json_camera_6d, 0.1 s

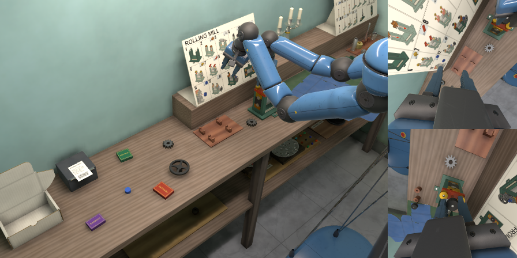R 312 -208 1801, -1 74 67, -93 -25 27, 27. L 146 -247 1636, -24 48 85, 79 60 -12, 44. Base. Camera 1224, 1 -74 -67
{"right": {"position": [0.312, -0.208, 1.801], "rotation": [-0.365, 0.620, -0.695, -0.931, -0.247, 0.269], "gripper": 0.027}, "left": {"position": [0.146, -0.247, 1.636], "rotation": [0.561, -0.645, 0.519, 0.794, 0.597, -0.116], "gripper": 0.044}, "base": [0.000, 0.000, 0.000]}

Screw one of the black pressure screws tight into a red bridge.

{"right": {"position": [0.312, -0.209, 1.800], "rotation": [-0.736, 0.448, -0.508, -0.677, -0.493, 0.547], "gripper": 0.000}, "left": {"position": [0.146, -0.247, 1.636], "rotation": [0.561, -0.645, 0.519, 0.794, 0.597, -0.116], "gripper": 0.044}, "base": [0.000, 0.000, 0.000]}
